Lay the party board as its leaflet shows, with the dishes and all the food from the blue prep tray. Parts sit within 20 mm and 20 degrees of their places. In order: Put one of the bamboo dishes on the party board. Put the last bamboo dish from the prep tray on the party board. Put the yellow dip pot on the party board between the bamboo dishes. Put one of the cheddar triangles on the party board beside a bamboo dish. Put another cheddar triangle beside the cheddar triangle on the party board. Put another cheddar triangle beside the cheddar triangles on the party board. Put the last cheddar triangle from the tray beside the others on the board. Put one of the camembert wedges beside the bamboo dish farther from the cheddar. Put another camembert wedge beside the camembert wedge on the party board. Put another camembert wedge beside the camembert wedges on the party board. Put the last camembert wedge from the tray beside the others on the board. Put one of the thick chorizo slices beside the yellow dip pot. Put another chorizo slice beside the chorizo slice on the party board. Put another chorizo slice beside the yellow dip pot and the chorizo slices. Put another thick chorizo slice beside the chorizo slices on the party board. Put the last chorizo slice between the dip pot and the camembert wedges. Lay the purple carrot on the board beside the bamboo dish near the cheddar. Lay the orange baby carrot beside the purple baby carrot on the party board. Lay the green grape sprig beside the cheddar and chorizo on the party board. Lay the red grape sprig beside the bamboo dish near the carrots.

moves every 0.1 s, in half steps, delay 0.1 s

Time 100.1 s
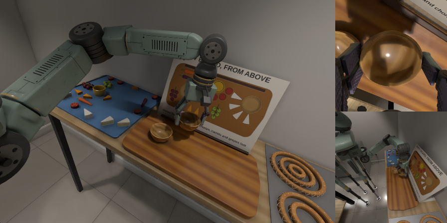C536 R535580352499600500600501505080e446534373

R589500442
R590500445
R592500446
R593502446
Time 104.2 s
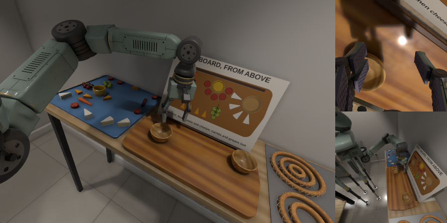C536 R515585365501600500599499512068e426536379

R409500557499496502500
R409500557
R409500557499498502500
R408500556499498502500
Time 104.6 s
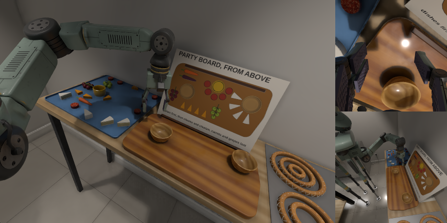C536 R495585377501600500599499514068e405539379

R408500554499496502500
R410500555
R413500554501498503500
R409500557501496503500
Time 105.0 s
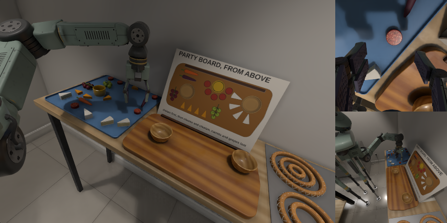C536 R475585389500600500599500516068e387542376

R410500555
R410500555500498500500
R412500556500498500500
R412500556502496501500e449508472
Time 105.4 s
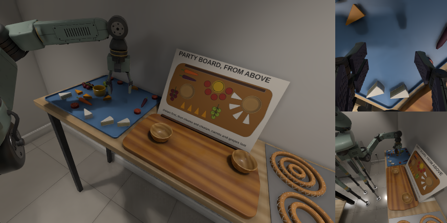C536 R457585400501600500598499518068e376546372

R410500555501496503500e453500469
R410500555e458482463
R420504549500498500500e467482467
R432508541500496500500
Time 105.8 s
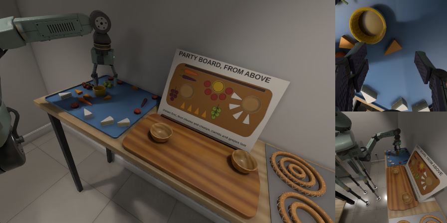C536 R438586412500600500598500520068e365546365

R455514530
R480516515
R494512504
hold
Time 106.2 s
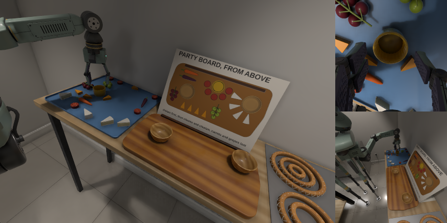C536 R429589417501600499598500521068e361547362

hold
hold
R500502500
R500508500
R500520500
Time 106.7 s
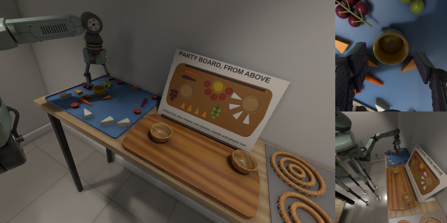C536 R429589417500600500598500521068e361547362

R499534502
R499540502
R500540500
R500530500
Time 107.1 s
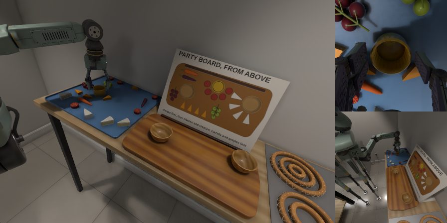C536 R429596418500600500598500521068e360550362

R500516500
hold
R500502500
R500500500502500501483
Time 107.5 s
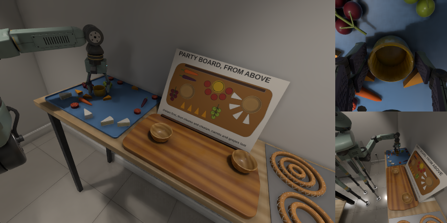C536 R429600418500600500598500521068e359552362

hold
R500500500500500500500
hold
hold
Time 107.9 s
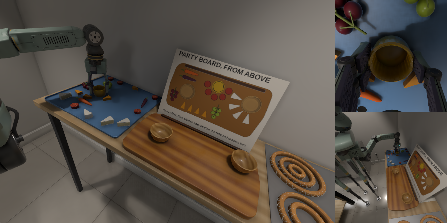C536 R429600418500600500598500521056e359552362

hold
R500500500500500500494
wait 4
R500488500
R500472500
R506454496
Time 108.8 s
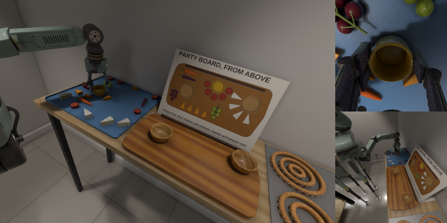C536 R429598418500600500598500521056e359552362

R515442492
R536438479
R561444464
R578462455
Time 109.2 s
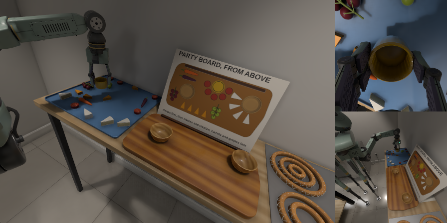C536 R435585414500600500598500521056e362546362

R587480450
R591492447
R591498447
R593500448
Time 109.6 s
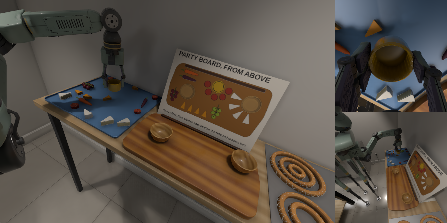C536 R454581403500600501598500521056e372540367

R593500446e562478522
R591500447e564476519
R589498447e569486521
R591500447e578512532
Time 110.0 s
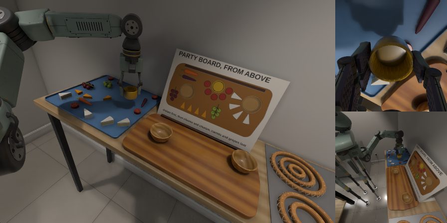C536 R475581391499600500598500521056e386535372

R591500447e579516530
R591500447
R592500446
R593500446
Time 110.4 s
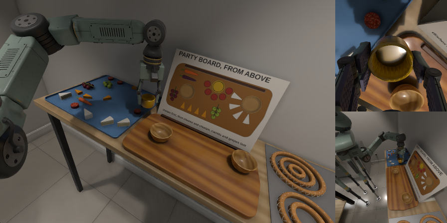C536 R495581380499600500598500521056e404536378

R593500448
R591498447e598516504
R591498447500498500500e599522500
R591502447
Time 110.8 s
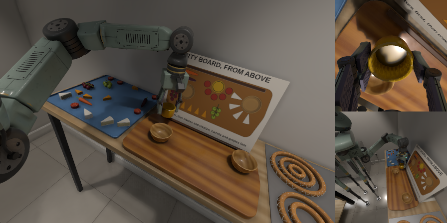C536 R516581368499600500598501521056e425536379

R592502446501500498500
R591506447
R585516451
R571532460
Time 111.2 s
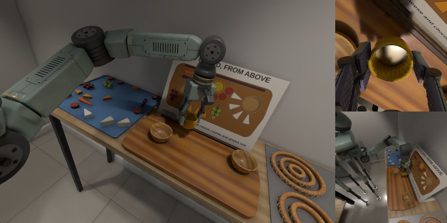C536 R536583356499600500598501522056e446537374

R550542473
R527548484
R509544495
R502530501
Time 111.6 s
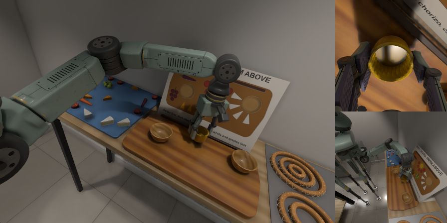C536 R545592351500600500598500522056e458541371

R499516502
R497506501
hold
R500502500
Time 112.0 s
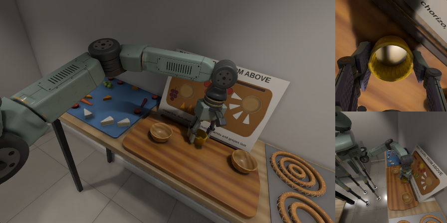C536 R545595351500600500598500522056e458543372

hold
R500502500500500500514
R500502500500500500509
hold
hold
